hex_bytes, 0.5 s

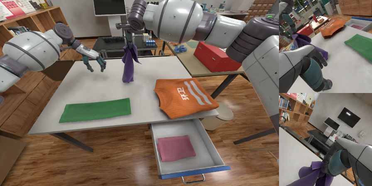R -69 272 696, -7 97 24, -26 -25 93, 1, tips 21 46 154, 29 68 155, 5 67 155. L -311 396 577, 0 100 0, -100 0 -9, 52, tips 22 -22 153, 30 -94 154, 6 -94 155. Base. Head -6 49. Camera 1350, 0 75 66, 100 0 0

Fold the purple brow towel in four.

6D392699C8748037FEFFF8008008008008008008008008008008008008008008008FE800800800800800800800800800800800800800800
